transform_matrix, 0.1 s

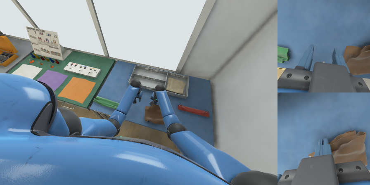R 526 -5 37, 1 1 -100, -17 -99 -1, 2. L 489 161 79, 0 -1 -100, 1 -100 1, 51. Base. Camera 95 20 897, 49 15 -86, 29 -96 0
right matrix: 0.985 -0.172 0.006 0.526 -0.172 -0.985 0.009 -0.005 0.004 -0.010 -1.000 0.037; gripper: 0.002
left matrix: 1.000 0.006 0.002 0.489 0.006 -1.000 -0.006 0.161 0.002 0.006 -1.000 0.079; gripper: 0.051
base: 0.000 0.000 0.000

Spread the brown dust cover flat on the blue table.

right matrix: 0.985 -0.172 0.004 0.524 -0.172 -0.985 0.008 -0.006 0.002 -0.009 -1.000 0.048; gripper: 0.003
